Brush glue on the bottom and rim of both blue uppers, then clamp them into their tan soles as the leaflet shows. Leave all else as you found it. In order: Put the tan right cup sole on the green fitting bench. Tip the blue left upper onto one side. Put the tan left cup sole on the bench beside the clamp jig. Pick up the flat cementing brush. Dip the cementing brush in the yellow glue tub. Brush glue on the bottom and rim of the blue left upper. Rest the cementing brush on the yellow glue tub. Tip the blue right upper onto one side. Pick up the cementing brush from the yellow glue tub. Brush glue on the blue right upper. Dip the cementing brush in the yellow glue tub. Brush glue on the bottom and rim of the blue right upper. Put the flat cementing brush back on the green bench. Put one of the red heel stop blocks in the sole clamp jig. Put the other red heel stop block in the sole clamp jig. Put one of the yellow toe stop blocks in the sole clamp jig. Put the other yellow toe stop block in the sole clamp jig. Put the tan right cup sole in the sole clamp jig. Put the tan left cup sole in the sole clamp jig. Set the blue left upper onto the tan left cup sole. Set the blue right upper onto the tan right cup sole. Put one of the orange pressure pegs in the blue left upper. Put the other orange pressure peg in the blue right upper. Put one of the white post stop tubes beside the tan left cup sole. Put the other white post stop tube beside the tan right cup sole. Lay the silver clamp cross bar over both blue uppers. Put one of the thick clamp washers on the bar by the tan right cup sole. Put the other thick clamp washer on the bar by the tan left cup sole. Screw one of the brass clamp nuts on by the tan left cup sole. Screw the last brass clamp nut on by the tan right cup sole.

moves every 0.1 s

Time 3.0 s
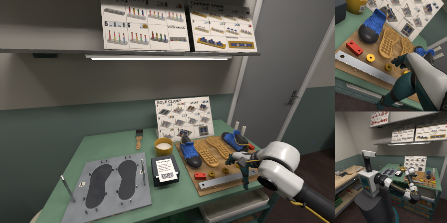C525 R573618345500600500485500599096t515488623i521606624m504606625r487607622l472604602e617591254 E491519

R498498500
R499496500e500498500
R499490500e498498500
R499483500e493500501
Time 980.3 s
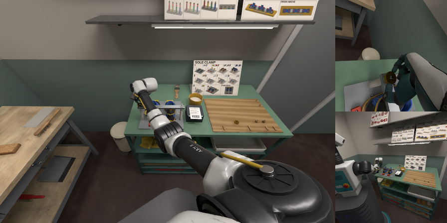C545 R452641405501600501424500565019t517524607i518570608m506545570r490541562l478541556e499602316 E470545

Rt488502500i512497500
Rt487504500i513495500
Rt491505500i507494500
Rt498507499i501493499
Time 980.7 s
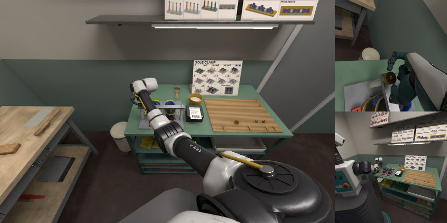C545 R452641405501600501424500565013t502527607i532566608m506545570r490541562l478541556e499602316 E470545

Rt504509499i496491498
Rt507510498i495491497
Rt506505499i495493497
Rt507505498i495494497
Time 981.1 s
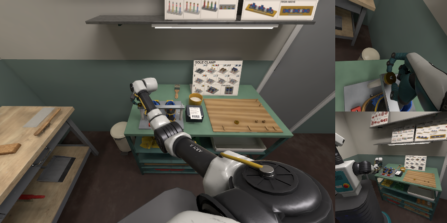C545 R452641405501600501424500565007t504532607i530562608m506545570r490541562l478541556e499602316 E470545

Rt508504498i494494497
Rt509504498i494494497
Rt509504497i493494496
Rt509504497i493493496
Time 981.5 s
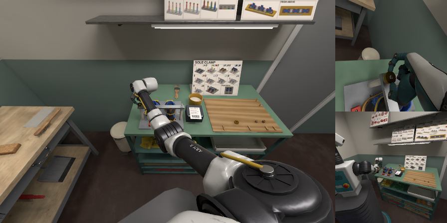C545 R452641405501600502424500565010t509530608i526566610m506545570r490541562l478541556e499602316 E470545

Rt509504496i494492495
Rt508505496i495491495
Ri497491496
Rt502498499i498500499
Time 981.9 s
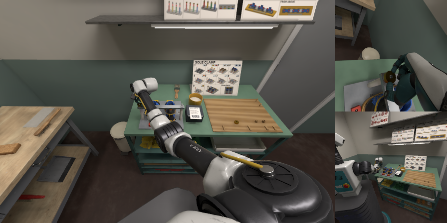C545 R452641405501600501424500565013t517527607i518567609m506545570r490541562l478541556e499602316 E470545

Rt501496499i500504499
Rt500496500
Rt495498500i505502500
Rt489501500i510499500
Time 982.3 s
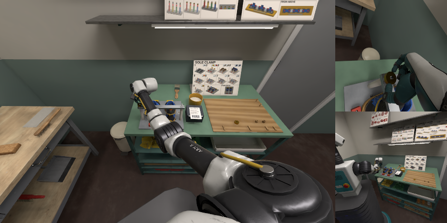C545 R452641405501600501424500565019t516523607i519571608m506545570r490541562l478541556e499602316 E470545

Rt485503500i513496500
Rt489505500i510495500
Rt496506500i504494500
Rt503508499i498492499
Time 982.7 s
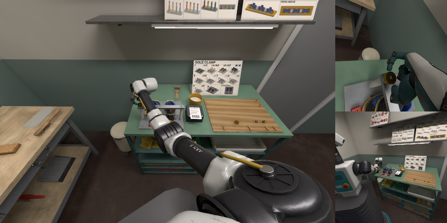C545 R452641405501600501424500565012t502528607i532565608m506545570r490541562l478541556e499602316 E470545

Rt506510498i495490497
Rt507507499i495492498
Ri495494497
Rt507505498i494494497
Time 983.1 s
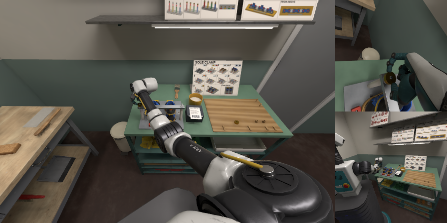C545 R452641405501600502424500565007t505531607i530563609m506545570r490541562l478541556e499602316 E470545

R500499498t508504497i494494496
Rt508504497i493494496
Rt509504497i493494496
Rt509504497i493493496
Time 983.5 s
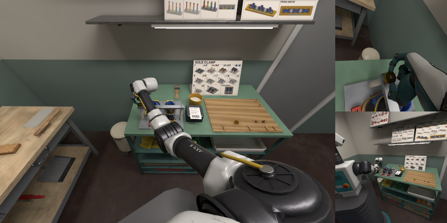C545 R452641405501600501424500565011t510530608i524567610m506545570r490541562l478541556e499602316 E470545

Rt509505496i495492495
Ri496491496
Rt503498499i497499499
Rt501497499i499502499
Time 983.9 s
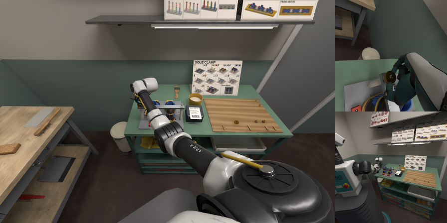C545 R452641405501600501424500565014t517527607i517567608m506545570r490541562l478541556e499602316 E470545

Rt500496500i500504500
Rt497497500i503503500
Rt492500500i508501500
Rt487502500i513497500
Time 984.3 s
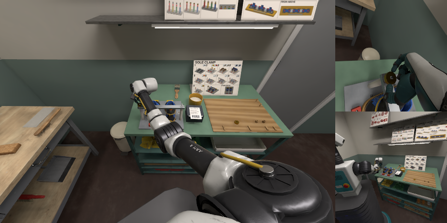C545 R452641405501600501424500565019t514523607i521571608m506545570r490541562l478541556e499602316 E470545

Rt487504500i512495500
Rt492505500i506494500
Rt500507499i500492499
Rt505510498i495491497
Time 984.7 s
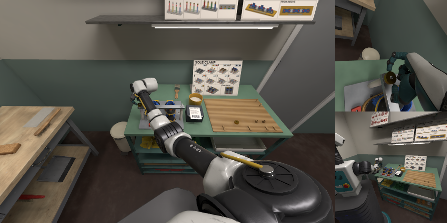C545 R452641405501600501424500565010t502529607i531564608m506545570r490541562l478541556e499602316 E470545

Rt507509498i495491497
Rt506505499i495493497
Rt507505499i495494497
Rt508504498i494494496
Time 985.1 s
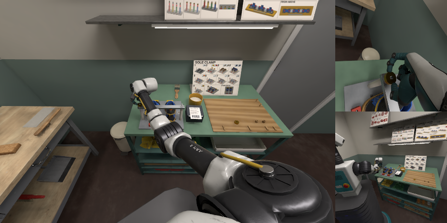C545 R452641405501600501424500565007t505531607i530563609m506545570r490541562l478541556e499602316 E470545

Rt509504497i494494496
Rt509504497i493494496
Rt510504497i493493496
Rt509504497i493492496
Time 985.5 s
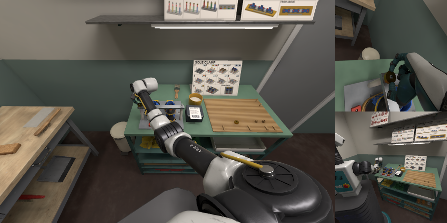C545 R452641405501600501424500565011t511530608i523567609m506545570r490541562l478541556e499602316 E470545

Rt507505497
Rt506506496
Rt502497499i498501499
Rt502496499i499504499
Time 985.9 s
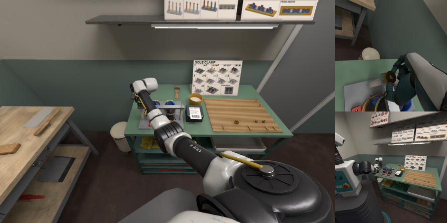C545 R452641405501600501424500565014t516527607i518567609m506545570r490541562l478541556e499602316 E470545

Rt500496500i501504500
Rt494499500i506502500
Rt488501500i511498500
Rt486504500i513495500
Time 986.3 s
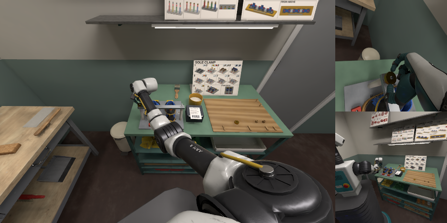C545 R452641405501600501424500565018t511524607i523570608m506545570r490541562l478541556e499602316 E470545

Rt490505500i509494500
Rt497506500i502493499
Rt504509499i497492498
Rt506510498i494491497
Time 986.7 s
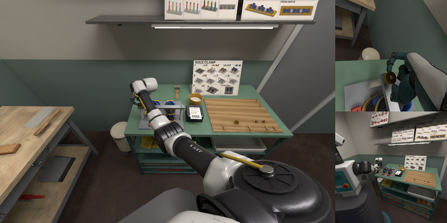C545 R452641405501600501424500565008t503531607i531563608m506545570r490541562l478541556e499602316 E470545

Rt506506499
Rt507505498
Rt508504498i495494497
Rt509504497i494494496
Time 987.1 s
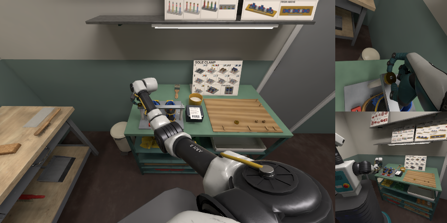C545 R452641405501600501424500565008t505531607i530563609m506545570r490541562l478541556e499602316 E470545

Rt509504497i492494496
Rt510504497
Rt510504497i493492496
Rt509505496i494491495
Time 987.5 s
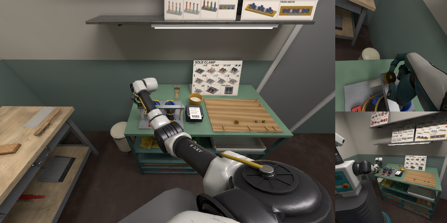C545 R452641405501600502424500565012t511529608i523568610m506545570r490541562l478541556e499602316 E470545

R499499499t508506496
Rt504498499i497500499
Rt504496499i500503499
Ri501504500
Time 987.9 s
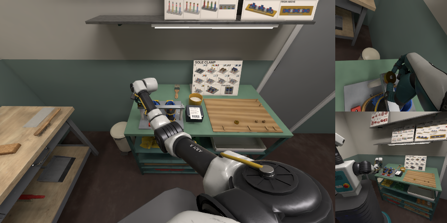C545 R452642405501600501424500565016t516526607i517569608m506545570r490541562l478541556e499602316 E470545

Rt497498500i504502500
Rt490500500i509499500
Rt486502500i513496500
Rt487504500i511495500
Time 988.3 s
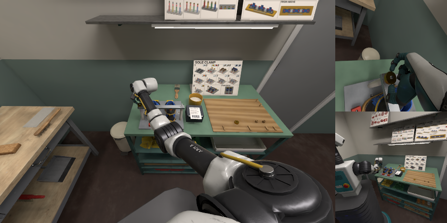C545 R452641405501600501424500565017t508525607i526569608m506545570r490541562l478541556e499602316 E470545

Rt494505500i505494499
Rt501508499i498492498
Rt506510498i495491497
Rt508507499i495492498
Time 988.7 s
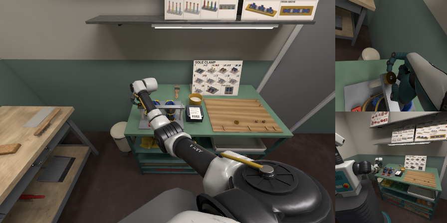C545 R452642405501600501424500565007t503531606i531563608m506545570r490541562l478541556e499602316 E470545

Ri495493497
Rt508505499
Rt508504498i494494496
Rt509504497i493494496
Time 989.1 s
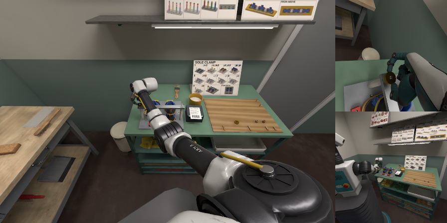C545 R452641405501600502424500565008t505531607i529564609m506545570r490541562l478541556e499602316 E470545

Rt510504497i492494496
Rt511503497i493493496
Rt511503497i494493496
R498498496500500500500t511504497
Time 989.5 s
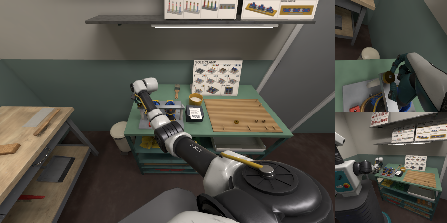C546 R453641405501600502424500565010t509531606i520567609m506545570r490541562l478541556e499602315 E470545

Rt508495500i497500500
Rt506494500i499503500
Rt505493500i500506500
Rt500496500i502504499
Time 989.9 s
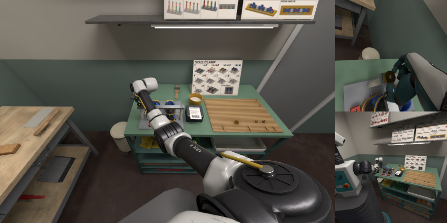C545 R452641404501600501424500565017t516525606i517569608m506545570r490541562l478541556e499602316 E470545

Rt494499501i508501500
Rt488502500i512497500
Rt486504500i512495500
Rt491505500i507494500
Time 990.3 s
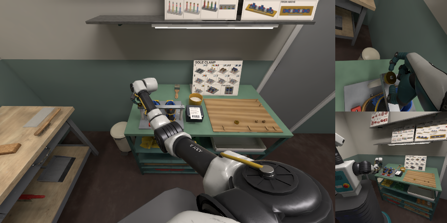C545 R452642405501600501424500565016t505525606i529568608m506545570r490541562l478541556e499602316 E470545

Rt498507499i501493499
Rt504509499i496491498
Rt507510498i495490497
Rt507505499i495492497
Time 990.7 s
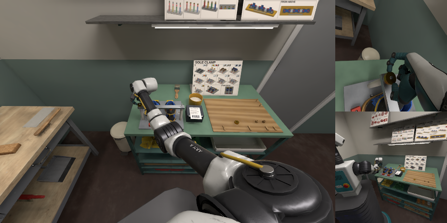C545 R452641405501600502424500565007t503532606i531563608m506545570r490541562l478541556e499602316 E470545

Ri495493497
Rt508504498i494494496
R500499497t509504498i493494496
Rt510503498i493494497
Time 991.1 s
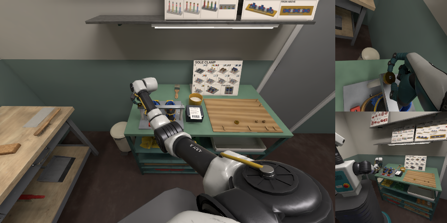C545 R452641405501600502424500565008t505532607i528565609m506545570r490541562l478541556e499602316 E470545

Rt511503498i493494497
Rt511503498i494493497
Rt511503497i495493496
Rt511503498
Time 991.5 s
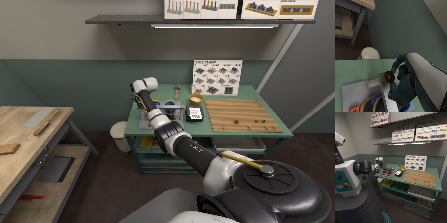C546 R453641405501600502424500565009t509531606i519566609m506545570r490541562l478541556e499601315 E470545

Rt508495500i499502499
Rt506493500i500506500
Rt504493500i501506500
Rt497497500i505502500
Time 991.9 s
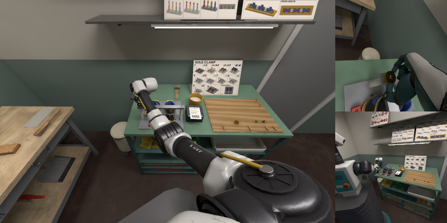C545 R452641404501600501424500565018t517525606i518570608m506545570r490541562l478541556e499602315 E470545

Rt490500500i510498500
Rt486503500i513495500
Rt488505500i509494500
Rt495506500i503494500
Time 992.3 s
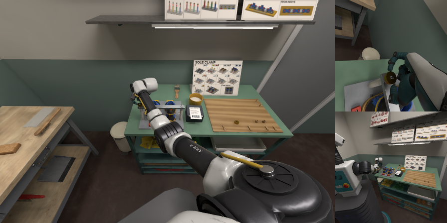C545 R452642405501600501424500565014t503526606i531567608m506545570r490541562l478541556e499602316 E470545

Rt503508499i498492498
Rt506510498i495490497
Rt507506499i495492497
Rt507505499
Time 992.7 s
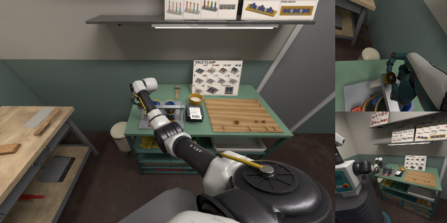C545 R452641405501600502424500565007t503532606i531563608m506545570r490541562l478541556e499602316 E470545

Rt508504499i494494497
Rt508504498i493494496
Rt510504498i493494496
Rt510503497i493494496
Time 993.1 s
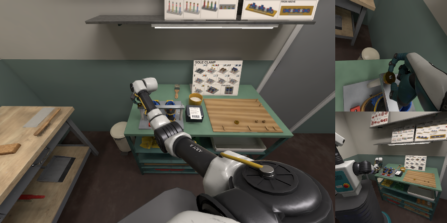C545 R452641405501600502424500565008t506532607i526565609m506545570r490541562l478541556e499602316 E470545

Rt511503497i494493496
Rt511503498i495493497
Rt511503498
Rt508503498i499493497
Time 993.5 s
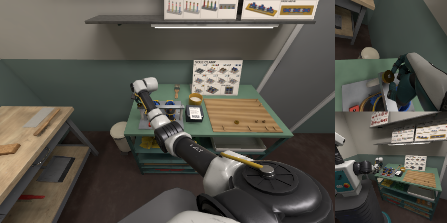C546 R453641405501600502424500565009t511531606i518566608m506545570r490541562l478541556e499601315 E470545

Rt507499499i500498498
Rt506494500i500504500
Rt506493501i500506500
hold
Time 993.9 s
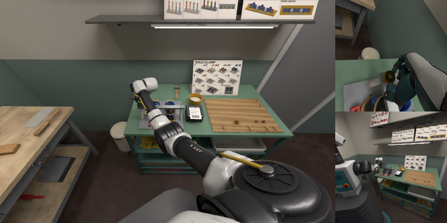C545 R452641404501600501424500565016t517526606i517570608m506545570r490541562l478541556e499602315 E470545

hold
Rt500499500
hold
Rm500500501
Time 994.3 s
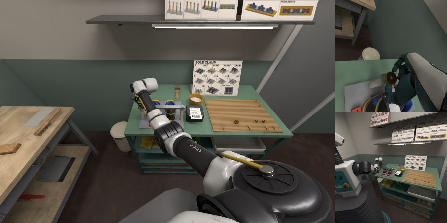C545 R452642405501600501424500565020t517523607i517571608m506545570r490541562l478541556e499602316 E470545

Rt499499500i499500500m500499504r500500502l500500501
Rm500499505r500499503l500500502
Rt499497500i499502500
Rm500500501r500500502
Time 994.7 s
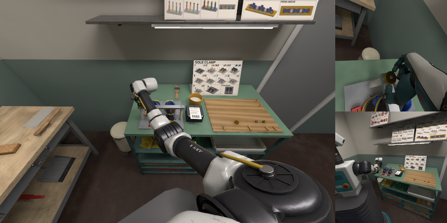C545 R452641405501600502424500565022t516521607i516572608m506543575r490540565l478541558e499602316 E470545

R500499499l501499502
hold
R500499499l500499501
Rl500499500
R499499498
hold
R500499498
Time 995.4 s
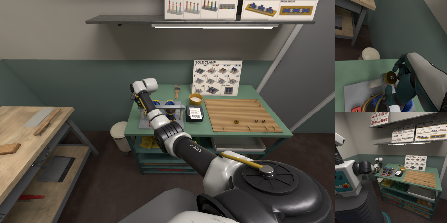C545 R452642405501600501424500565024t516520607i516573608m506544574r490540566l479539559e499602316 E470545

R500499498
hold
R500499499
hold
R500499498
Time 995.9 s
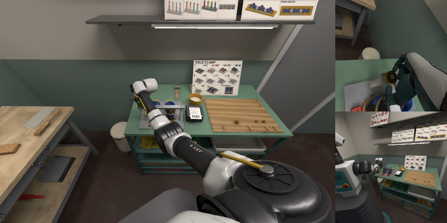C545 R452642405501600501424500565024t516520607i516573608m506544574r490540566l479539559e499602316 E470545

hold
R499499498
hold
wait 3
R500497498
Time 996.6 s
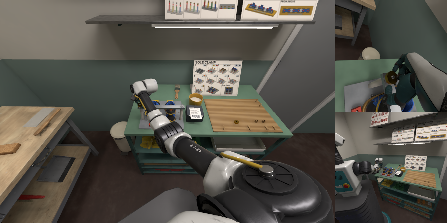C545 R452643405501600501424500565024t516520607i516573608m506544574r490540566l479539559e499602316 E470545

R500496498
R500496499
R500496499
R500496499
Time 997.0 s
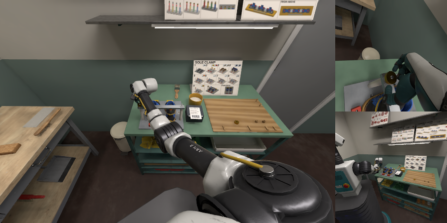C545 R452642405501600501424500565024t516520607i516573608m506544574r490540566l479539559e499602316 E470545

hold
hold
Rt501506500i501495500
hold
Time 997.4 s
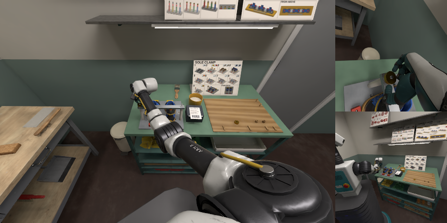C545 R452642405501600501424500565020t517522607i517571608m506544574r490540566l479539559e499602316 E470545

Ri501494500
Ri500495500
Rt500497499i500499499
Rt500499499i501497498m500500499r500500499
R500498498t500503498i501495497m500500497r500500497l501501498
Rt500506498i501493497
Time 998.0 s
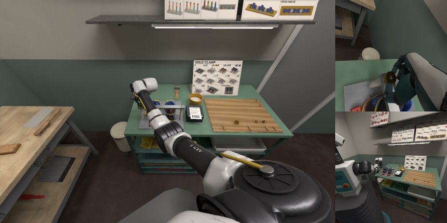C545 R452642405501600501424500565015t517525606i518567607m506544572r490540564l479539558e499602316 E470545

Rt500504499i501495498m500500497r500500497l501501497
Ri501494499m500500497r500500497
Rm500500497l500500498
Rt500503499m500500497r500500497l500500498
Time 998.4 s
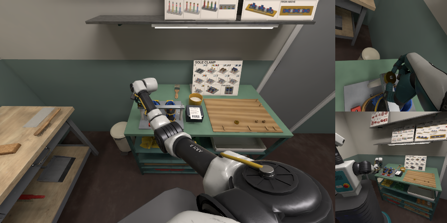C545 R452642405501600501424500565014t517526606i518567608m506544569r490540561l479540555e499602316 E470545

Rt500503499m500500497l500500498
Ri501493497m500500497r500500497l500501498
Rt500504498m500500497l500501498
Rm500500497r499501498l500501498
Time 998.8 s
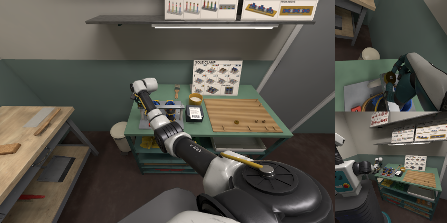C545 R452642405501600501424500565014t517526606i518567608m506544565r491540558l479541553e499602316 E470545

Rm500501498l500501498
Rm500501498r500501499
Rr500501499
hold
Ri501492497r500501499
hold
R500498498500504500500t500505498r500501499
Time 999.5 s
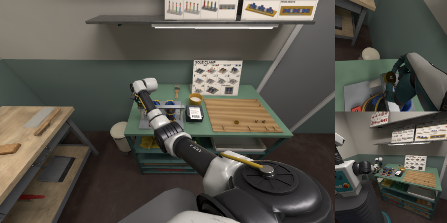C545 R452642405501600501424500565015t517526606i517567608m506545562r490542556l478542551e499602316 E470545

R500498498500510500500
R500498498501514500500t501505498
R499499499501516500500
R499499499501516500500
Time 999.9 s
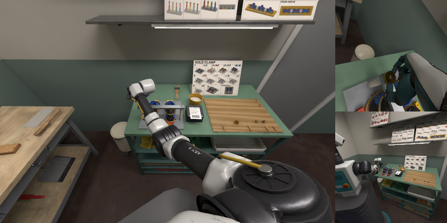C545 R452641405501600502439500579015t516526607i517567608m506545562r490543556l478542551e497604313 E470545

R498499498500516500500
R498498498500516500500
R498498498500516501500
R498498497501516501500
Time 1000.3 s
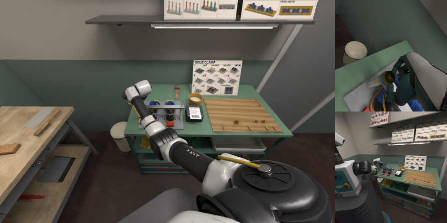C545 R453641405501600501458499591014t515526607i517565608m506545562r490543556l478542551e494605311 E470545

R498498498501517500500
R498498498501517500500
R498498498501516500500
R499497498500514500500
